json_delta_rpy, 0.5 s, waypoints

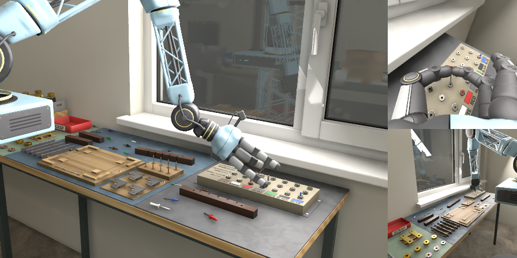R 613 -506 81, 37 -79 -49, -87 -47 11, 0, tips 0 -13 158, 30 95 176, 0 7 160, -30 95 176. Camera -450 -945 509, 80 53 -27, 55 -83 2

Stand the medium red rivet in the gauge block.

{"arm": {"position": {"x": -1.5, "y": 0.7, "z": -10.7}, "rotation": {"roll": 0.7, "pitch": 0.7, "yaw": 0.0}, "thumb": {"thumb_x": 0.0, "thumb_y": 3.9, "thumb_z": -2.5}, "index": {"index_x": 0.0, "index_y": -0.2, "index_z": 0.1}, "middle": {"middle_x": 0.0, "middle_y": -6.2, "middle_z": -3.6}, "ring": {"ring_x": 0.0, "ring_y": -0.1, "ring_z": 0.1}}}
